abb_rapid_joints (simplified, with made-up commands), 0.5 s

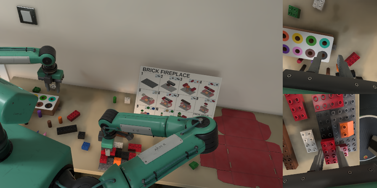R joints 101 38 -118 128 -97 68 -18, 420 -138 47, 0 0 -100, -96 -29 0, 30. L joints 92 51 -93 106 90 -88 72, 567 256 128, 0 1 -100, 29 -96 -1, 39. Torso joints 565. Base. Camera -157 -418 1012, 70 20 -68, 37 -92 11
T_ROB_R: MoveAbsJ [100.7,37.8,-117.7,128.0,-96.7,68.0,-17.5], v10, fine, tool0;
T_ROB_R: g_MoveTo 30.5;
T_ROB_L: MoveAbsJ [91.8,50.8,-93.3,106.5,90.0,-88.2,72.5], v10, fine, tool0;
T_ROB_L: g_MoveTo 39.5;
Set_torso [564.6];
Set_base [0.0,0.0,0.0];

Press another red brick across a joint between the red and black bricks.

T_ROB_R: MoveAbsJ [99.7,37.4,-119.6,127.2,-98.2,66.5,-17.7], v20, fine, tool0;
T_ROB_R: g_MoveTo 0.4;
T_ROB_L: MoveAbsJ [91.8,50.6,-93.3,106.1,90.2,-88.3,72.3], v10, fine, tool0;
Set_torso [563.6];
Set_base [0.2,0.1,0.0];
